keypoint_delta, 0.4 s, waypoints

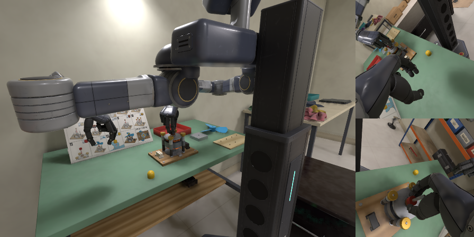R -30 262 764, -1 100 0, -32 -1 -95, 17, tips 15 29 124, 24 60 126, 7 60 125, -10 43 56, -22 42 51. L -286 235 576, 0 100 0, -96 0 -28, 40, tips 15 -19 124, 24 -74 125, 7 -74 125, -10 -40 66, -22 -39 59. Base. Camera 388, 0 26 97, 100 2 0

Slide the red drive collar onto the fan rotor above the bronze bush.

R500498500501500505498500496t500498500i500502500m500502500r500500500l500500500 L500500500t500500500i500500500m500500500r500500500l500500500
